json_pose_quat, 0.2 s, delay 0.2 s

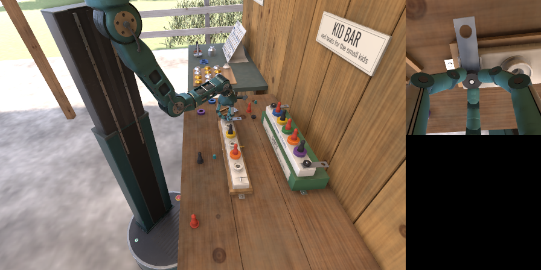R 158 450 71, 0 0 -100, 10 -100 0, 19, tips 0 -19 151, 14 8 150, -15 9 151. Base. Camera 682 -363 747, -51 58 -64, 78 62 -5
{"arm": {"position": [0.158, 0.450, 0.071], "rotation": [0.001, 0.999, 0.048, -0.001], "gripper": 0.019, "thumb": [0.000, -0.019, 0.151], "index": [0.014, 0.008, 0.150], "middle": [-0.015, 0.009, 0.151]}, "base": [0.000, 0.000, 0.000]}

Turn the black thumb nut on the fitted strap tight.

{"arm": {"position": [0.157, 0.452, 0.075], "rotation": [0.000, 0.999, 0.049, 0.000], "gripper": 0.036, "thumb": [0.000, 0.020, 0.123], "index": [-0.024, -0.017, 0.112], "middle": [0.025, -0.016, 0.111]}}
